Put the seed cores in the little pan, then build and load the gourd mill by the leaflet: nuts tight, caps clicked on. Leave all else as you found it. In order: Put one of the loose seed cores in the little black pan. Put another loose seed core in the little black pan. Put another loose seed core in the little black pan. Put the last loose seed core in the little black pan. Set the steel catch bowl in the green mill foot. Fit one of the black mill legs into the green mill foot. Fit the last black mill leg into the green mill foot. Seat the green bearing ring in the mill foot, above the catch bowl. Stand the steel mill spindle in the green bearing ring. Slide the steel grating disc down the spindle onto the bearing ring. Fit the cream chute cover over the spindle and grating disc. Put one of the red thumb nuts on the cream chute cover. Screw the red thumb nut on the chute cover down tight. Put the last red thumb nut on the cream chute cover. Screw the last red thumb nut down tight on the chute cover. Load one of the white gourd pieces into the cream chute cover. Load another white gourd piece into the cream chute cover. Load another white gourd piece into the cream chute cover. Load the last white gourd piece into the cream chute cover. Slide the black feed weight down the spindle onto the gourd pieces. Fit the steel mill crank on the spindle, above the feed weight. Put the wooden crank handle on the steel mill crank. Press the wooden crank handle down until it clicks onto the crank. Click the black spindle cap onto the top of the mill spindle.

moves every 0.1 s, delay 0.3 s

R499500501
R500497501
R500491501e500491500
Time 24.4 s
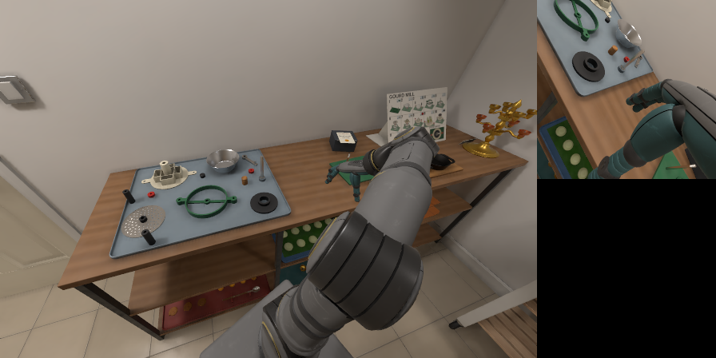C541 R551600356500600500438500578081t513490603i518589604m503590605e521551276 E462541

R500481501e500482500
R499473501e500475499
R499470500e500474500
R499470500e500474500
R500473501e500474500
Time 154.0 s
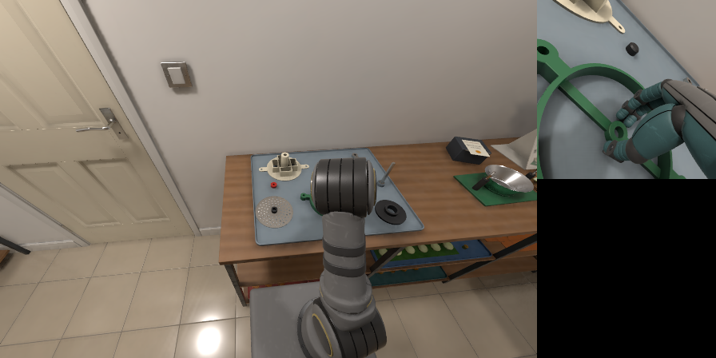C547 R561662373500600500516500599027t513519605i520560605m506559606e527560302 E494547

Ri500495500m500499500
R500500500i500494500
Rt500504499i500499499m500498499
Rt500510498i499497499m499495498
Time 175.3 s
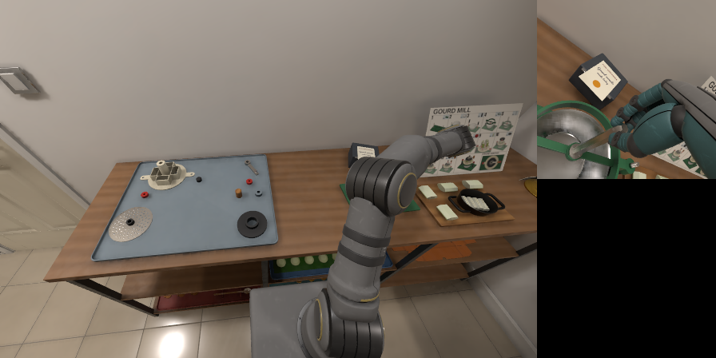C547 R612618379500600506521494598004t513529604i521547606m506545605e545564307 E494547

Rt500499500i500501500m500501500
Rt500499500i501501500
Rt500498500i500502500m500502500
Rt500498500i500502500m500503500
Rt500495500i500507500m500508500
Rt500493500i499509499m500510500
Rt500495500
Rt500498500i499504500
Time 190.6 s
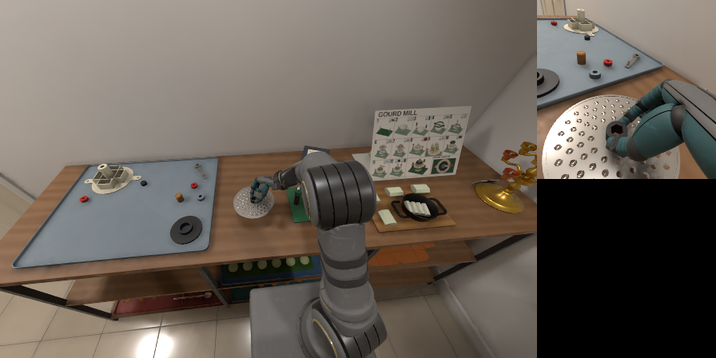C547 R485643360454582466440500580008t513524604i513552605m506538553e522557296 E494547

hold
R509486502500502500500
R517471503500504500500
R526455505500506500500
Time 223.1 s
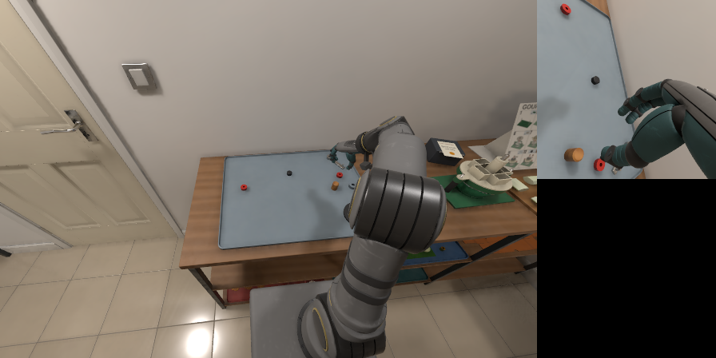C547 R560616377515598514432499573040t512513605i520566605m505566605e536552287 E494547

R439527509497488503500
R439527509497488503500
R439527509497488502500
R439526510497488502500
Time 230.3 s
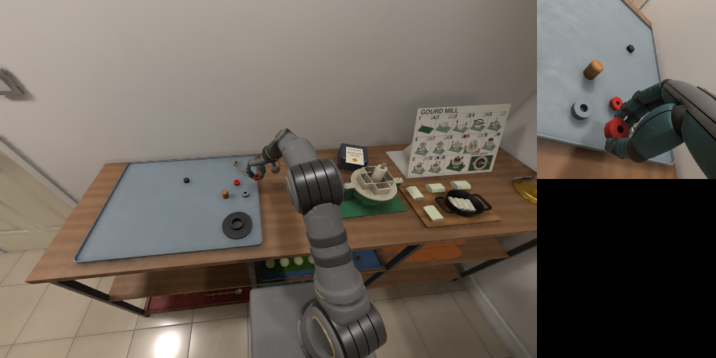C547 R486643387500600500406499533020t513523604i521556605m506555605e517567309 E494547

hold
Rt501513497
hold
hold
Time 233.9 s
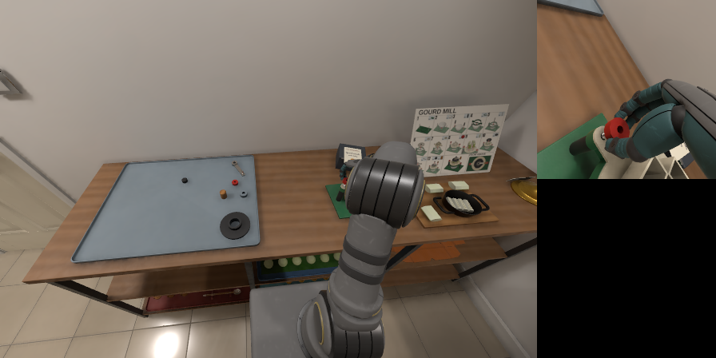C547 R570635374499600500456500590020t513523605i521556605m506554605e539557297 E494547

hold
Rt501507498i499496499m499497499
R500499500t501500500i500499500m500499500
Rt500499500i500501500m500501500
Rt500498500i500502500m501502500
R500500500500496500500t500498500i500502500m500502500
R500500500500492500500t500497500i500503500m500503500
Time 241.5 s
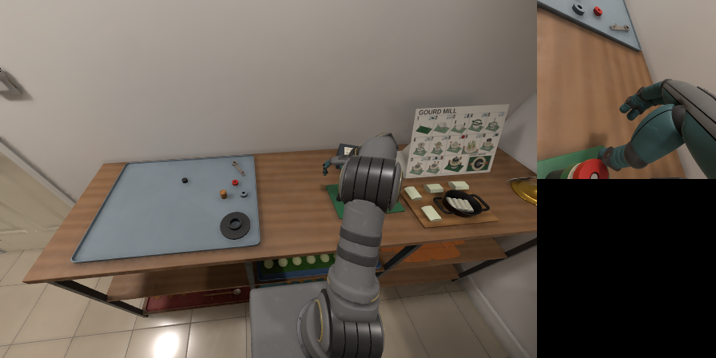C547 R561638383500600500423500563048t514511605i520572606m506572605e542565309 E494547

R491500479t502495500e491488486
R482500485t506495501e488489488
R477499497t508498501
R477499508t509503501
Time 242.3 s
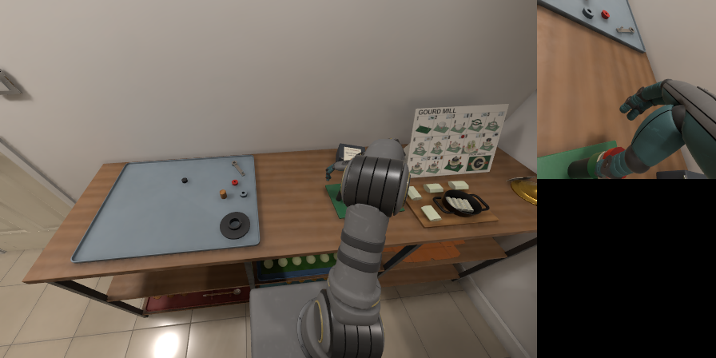C547 R561638377501600500423500563059t513500604i520572606m506572605e540561305 E494547

R518501513t494503500
R519500509t495500500
R518500501t496498500
R516499493t498497500
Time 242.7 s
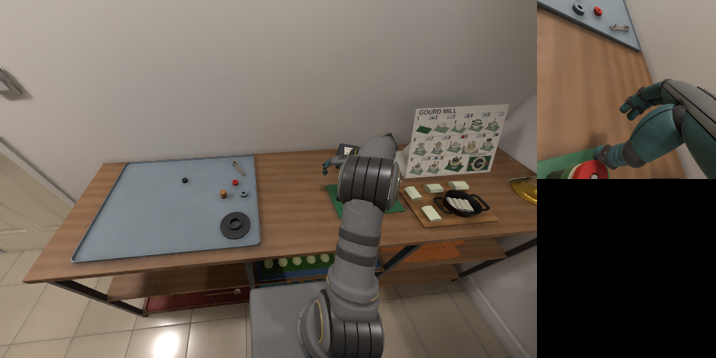C547 R561638383500600500423501563049t518510605i520572606m506572605e541565309 E494547

R509500487t499497500
R500499484t500497500
R493500484
R491500484
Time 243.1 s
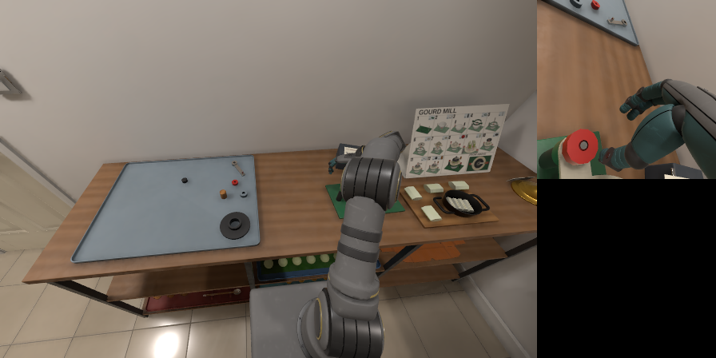C547 R567638385500600500423500563049t513510605i520572606m506572605e544568311 E494547

R488500485
R486499485t506501501
R483499486t508504501
R482499489t508507501
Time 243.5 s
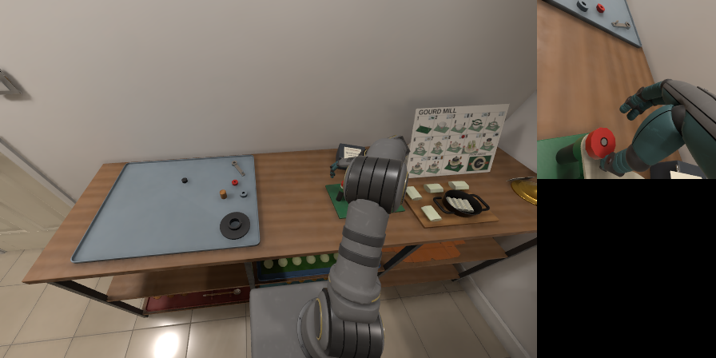C547 R567638379501600501423500563053t508506604i520572606m506572605e543564307 E494547

R483500498t506508500
R485500506t500503500
R492500513t498500500
R500500516
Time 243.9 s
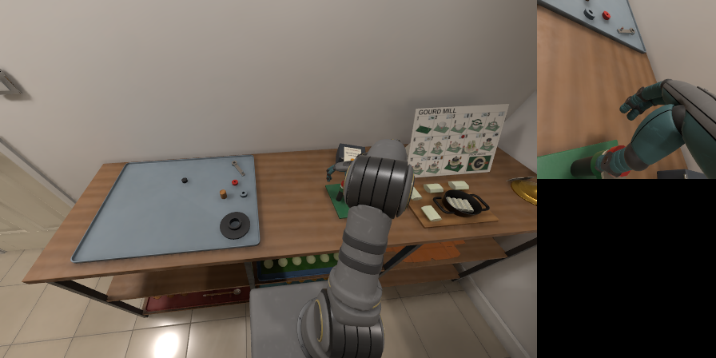C547 R562638375501600500422500563054t514505605i520572606m506572605e541560303 E494547

R506500517t498499500
R509500517
R512500516
R515500515t495498500
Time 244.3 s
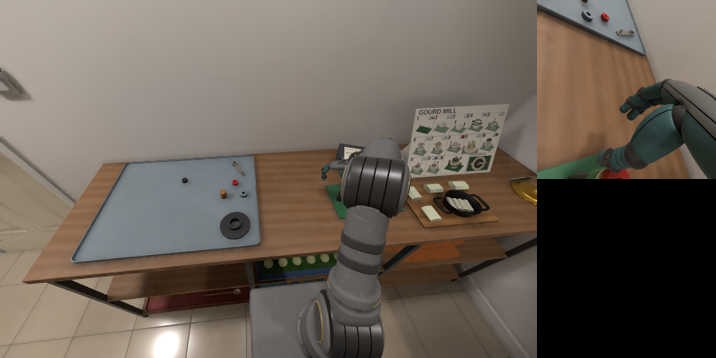C547 R558638377501600500423500563051t514508605i520572606m506572605e540561304 E494547

R517500513t493496500
R518500510t493494499
R518500503t496495499
R516500494t500499500
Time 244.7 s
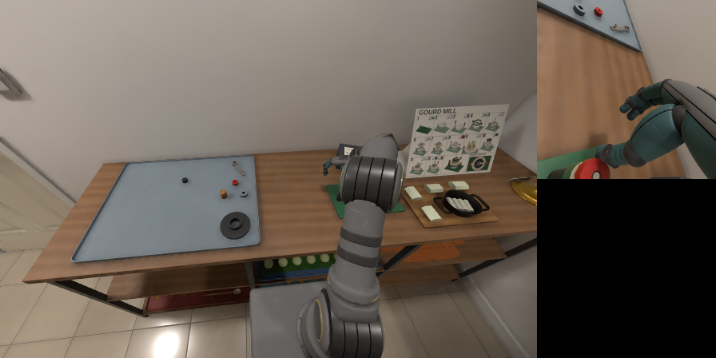C547 R561638383500600500423500563047t517512605i520572606m506572605e542565308 E494547

R509500487t502500500e500496496
R501500484e495492492
R495499483
R493499483
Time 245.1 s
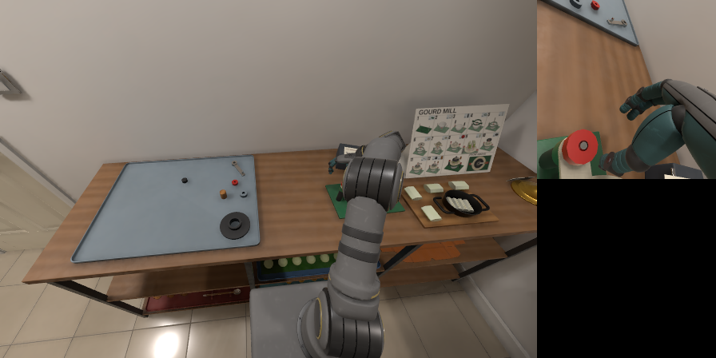C547 R567638385500600500423500563053t510506604i520572606m506572605e545567311 E494547

R496500484
R498500487t504501501
R499500492t506502501
hold
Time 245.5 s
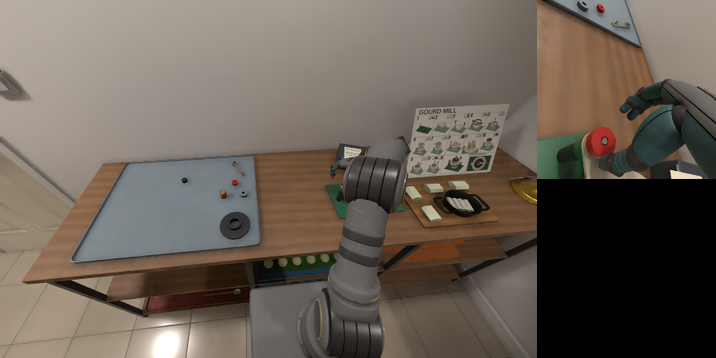C547 R567638379501600500423500563053t509506604i520572606m506572605e543564307 E494547

Rt501501500
hold
Rt499500500
R501500500500499500500t499502500i500498500m500497500
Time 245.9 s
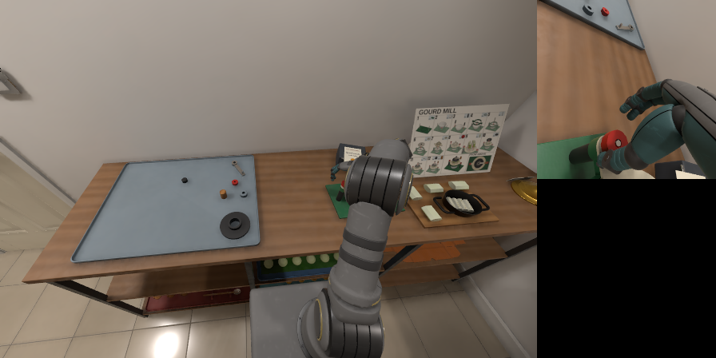C547 R567638376501600500423500563052t514507605i520572606m506572605e543562305 E494547

R503500500500492500500t499504500i500496500m500495500
R504500500500485500500m500495500
R505500499500481500500t500504500i500496500m500495500
R505500498500479500500t500499500i500495500m500496500
R505499497500479501500t500505499i500497499m499497499
R506500497499480501500t501514498i500494499m499493498
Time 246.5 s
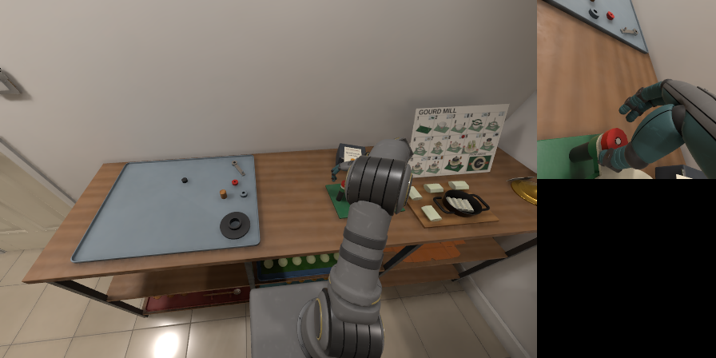C547 R567638376501600500418500557046t513509605i520569606m506568606e544564307 E494547

R505501497499489500500t500501500i500498500m500498500
R503501499500499500500t500503500i500493500m500493500
R500501500500508500500t499497501i500491501m500497501
R500501500500510500500i500495500m500496500
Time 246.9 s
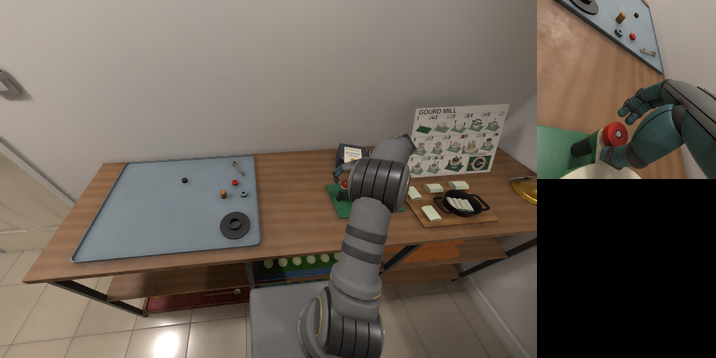C547 R569638375500600500406500535036t513515604i520564605m505563605e547568311 E494547

R500501500500508500500i500495500m500496500
Rt500508499i500496499m500497499
Rt501518496i499492498m500494498
Rt502526492i498488496m500490496
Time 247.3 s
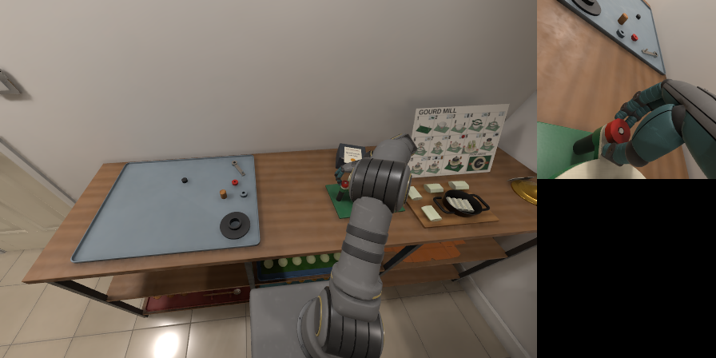C547 R569638374500600500407500538028t513515605i520556606m505557605e547568310 E494547

Rt502520494m500491497
Rt501520494i498487496m499490496
hold
Rt501521493m499490496
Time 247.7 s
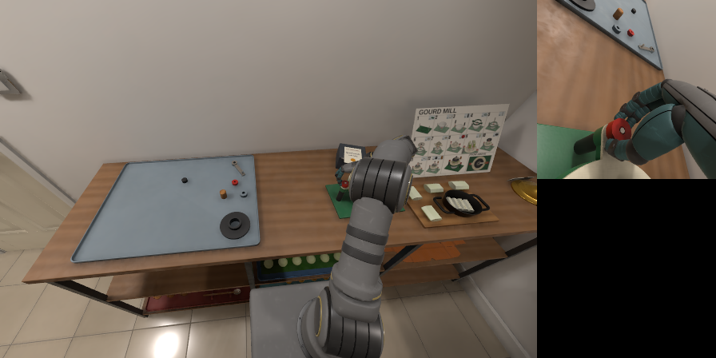C547 R570638374500600500409500541020t513522604i520554605m506554604e547567310 E494547

Rt502523492i498487495m500489496
hold
Rt501522493m500490496
R501499500500501500500t501521493i499488496
R501499500500506500500t501520494i499489496m500491496
R501500501500513500500t501519494
R501500501500522500500t500518495i498490497m500492497
R501499500500528500500t501517495
R501499501500531500500i498491497e485484484
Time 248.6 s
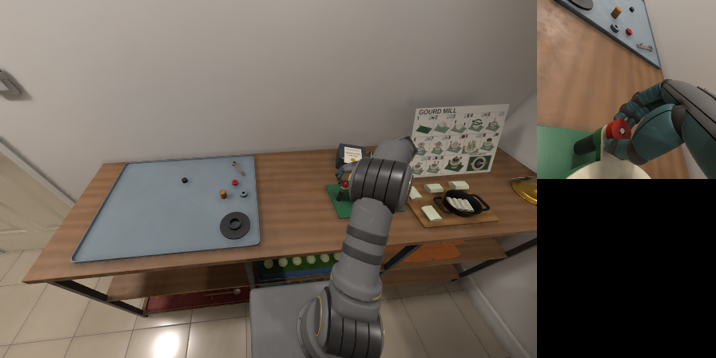C547 R569638374500600500410500544019t513521604i520553605m505554605e547567309 E494547

R501500501500532500500t502516495
R501500501500532500500t502515496m499492497
R501499501500532499500i499492497
R501499500500532499500t503516496
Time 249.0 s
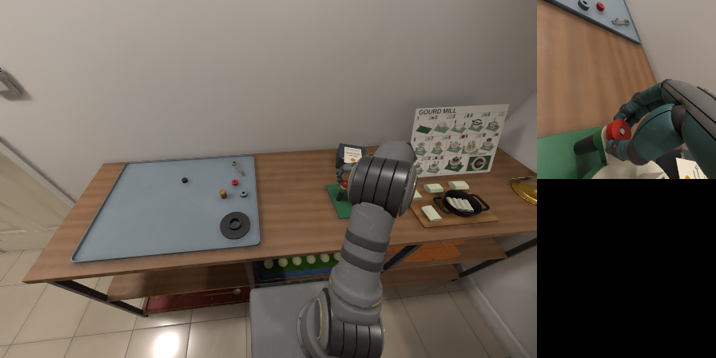C547 R569638375500600500429500571019t512521604i520553605m506554605e544562305 E494547

R501499500500532500500t503517495i498491497
R502500500500528500500
R502499500500523500500t505518495m499491496
R502499500500515500500t505519495i498490497m499490496
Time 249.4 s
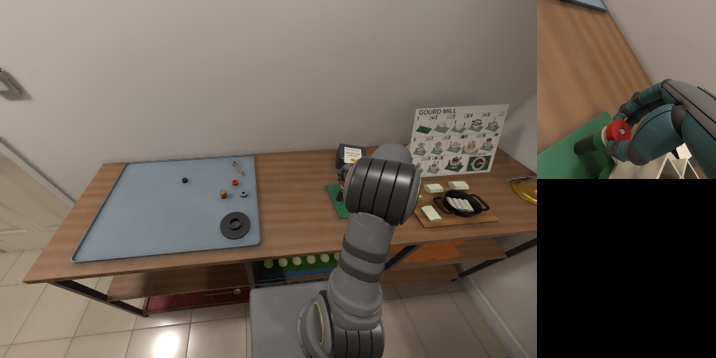C547 R570639375500600500461500592019t511521604i521552605m505554605e539557298 E494547

Rt506519494
hold
hold
R501500500499505500500t505517495i498491497
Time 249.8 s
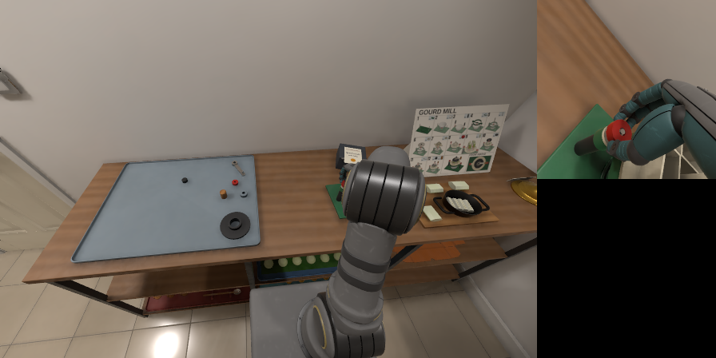C547 R570638374500600500485500599019t511521604i520552605m505554605e537554294 E494547

R501500501499511500500
R502499501500518500500t505516496m500491496
R502499500500522499500t505515496
R502499500500522499500t506515496i499492497
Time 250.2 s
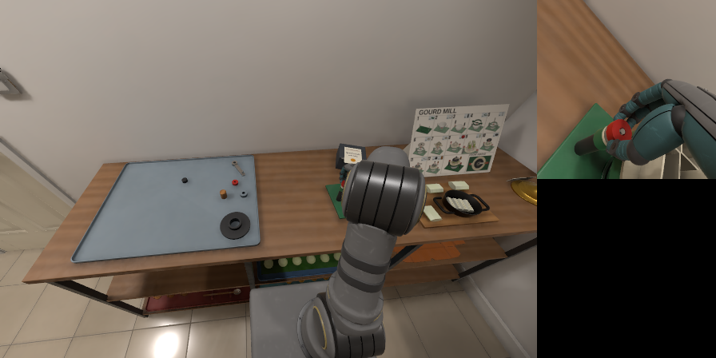C547 R570639374500600500489500599019t511522604i520553605m505554605e536554293 E494547

R502499500500519499500
R502499500500512500500
Rt507516495
hold
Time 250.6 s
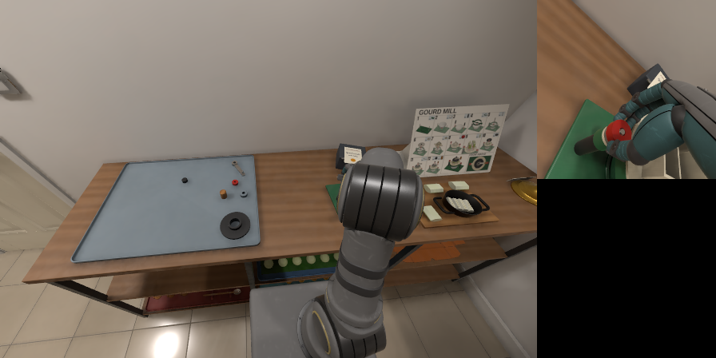C547 R570639375500600500513500599019t511521604i520552605m505554605e534553291 E494547

hold
R501499500500506500500t508519494i497491497m499490495
R501499500500512500500m499489495
R501500499499518500500
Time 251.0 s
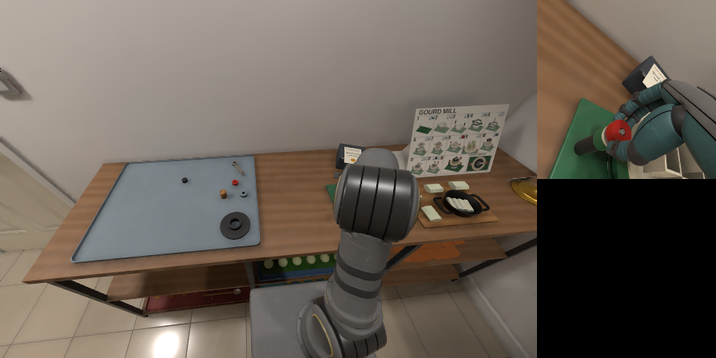C547 R570638375500600500521500598019t511521604i521552605m505554605e532553290 E494547

R502500499499522500500t508520494i498490497e471507507
R502500499499522500500
R502499499500519499500t509520494
R502499499500513499500t509519494
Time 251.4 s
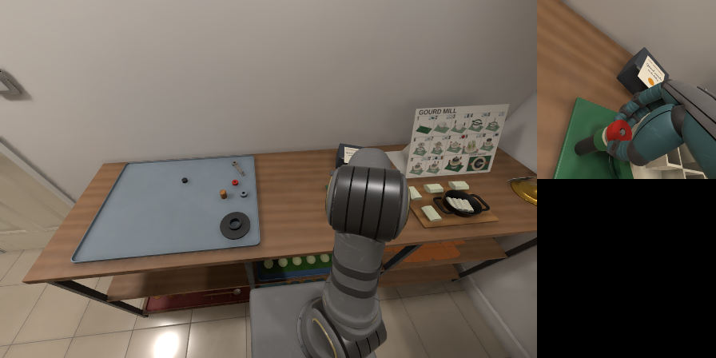C547 R570639375499600500534500594019t511522604i520552605m505555605e529553290 E494547

Rt510518495i498491497
Rt510517495m500490496
Rt510516496
Rt510515496m500491496
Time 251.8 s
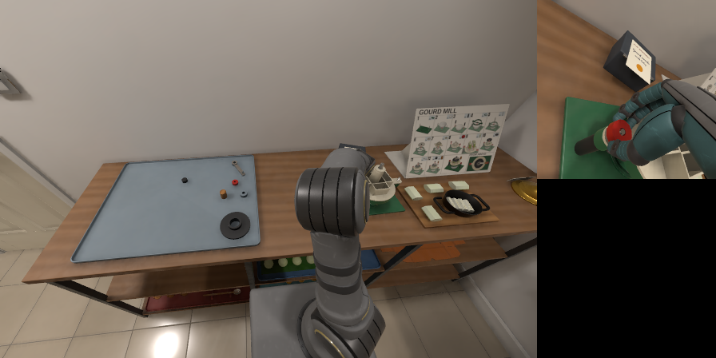C547 R570638375500600500552500585019t510522604i521552605m505554605e520556293 E494547

Rt508511498i498494498m500493498
R501499500t503504499i499498499m500498499
R501498500t499500500i500501500m500501500
Rt500499500i500502500m500501500
Rt500499500i500502500m500501500
Rt500498500i500502500m500502500
Rt500495500i500507500m500506500
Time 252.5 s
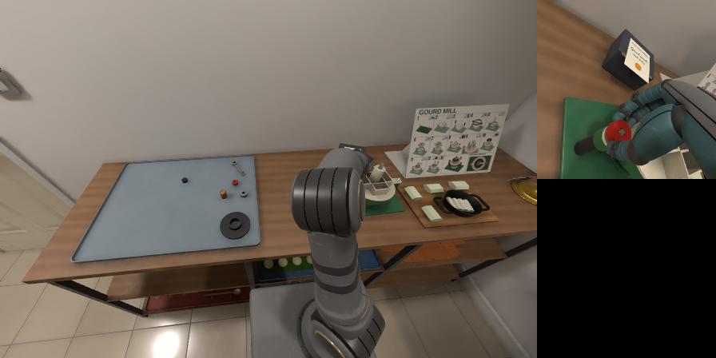C547 R570638375500600500553500585021t511520604i522553605m505556605e519556293 E494547

Rt501493500i500512500m500508500
Rt502495500i498509500
Rt502498500i498504500
hold
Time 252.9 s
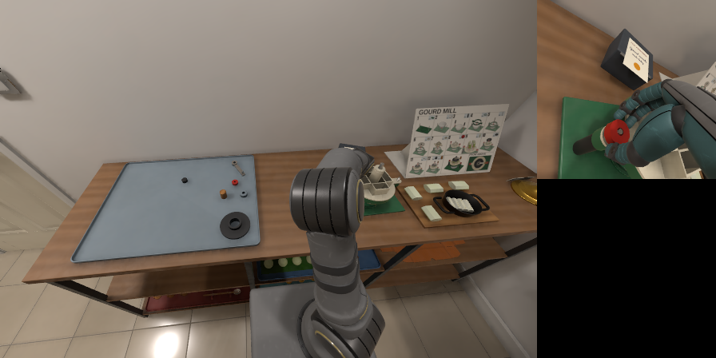C547 R570638375500600500553500585029t510517604i522558606m505560605e518556293 E494547

R500500500
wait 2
R497487502500499500500t500499500i500501500m500501500
R491477506500496500500
R475481516500491500500
R460496526500485500500
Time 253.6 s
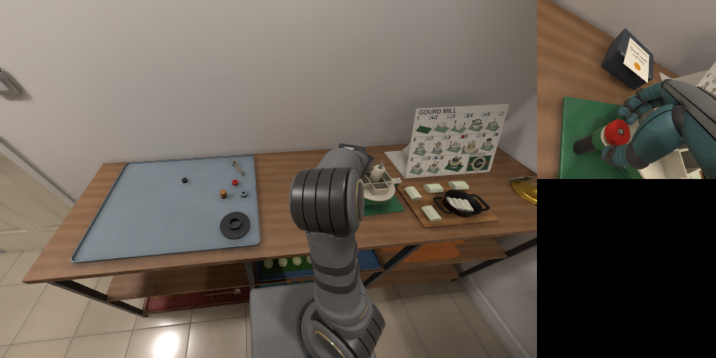C547 R570638375500600500553500585038t512514604i520565606m505565605e518556293 E494547

R448509532500481500500
R443513533500480501500
R441514531500480501500
R440514529500480501500
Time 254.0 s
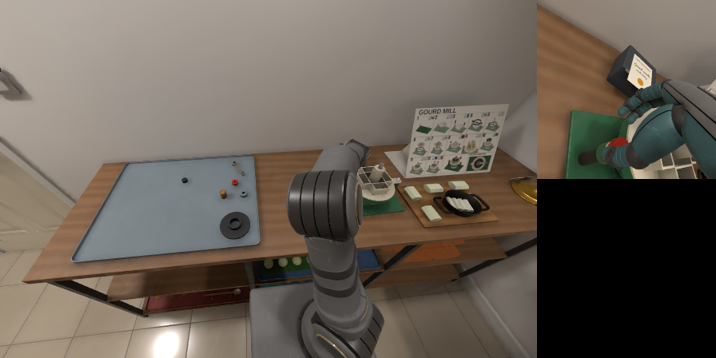C547 R563633379500600500546500589040t512513604i520565606m505565605e517556292 E494547

R438514526500480500500
R437514522501480500500e490511513
R436514519501480501500
R435514516501480501500
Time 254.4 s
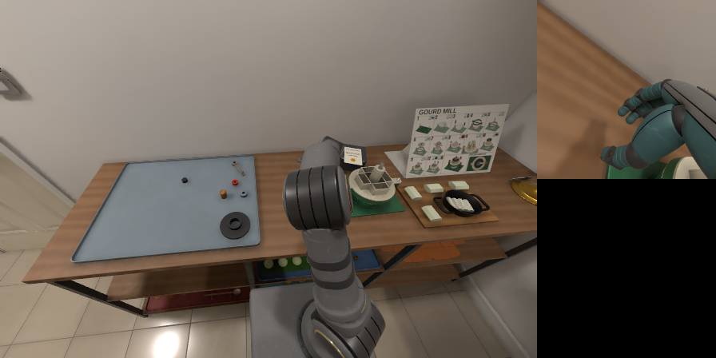C547 R543637390500600499523501597040t512513604i520565606m505565605e516559296 E494547

R435513513500480501500
R434513510500481501500
R434513507500481501500
R433513504501481501500
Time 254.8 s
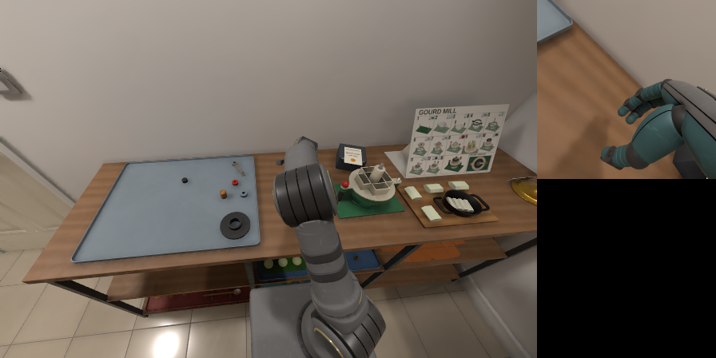C547 R520642397500600500499500600040t512513604i520565606m505565605e512563301 E494547

R434513501501481500500
R434512498500482500500e483516506
R434512495500482500500e482517505
R435512494500482501500e483518505
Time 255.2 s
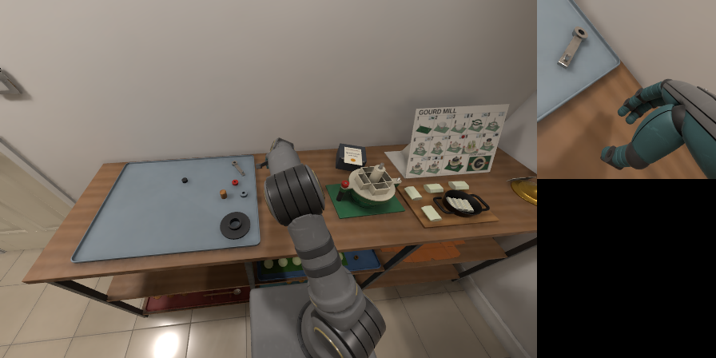C547 R497647400500600500476500597040t512513604i520565606m505565605e509567304 E494547

R441511493500484501500
R451509494500487501500
R469506496500492501500
R485503498
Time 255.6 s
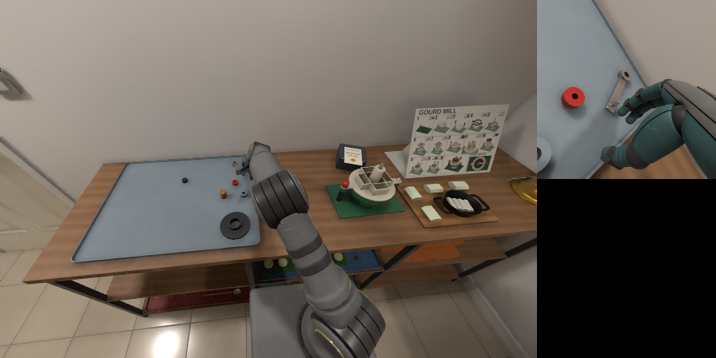C547 R474652398501600500456501590040t512513604i520565606m505565605e503573306 E494547

hold
hold
hold
hold
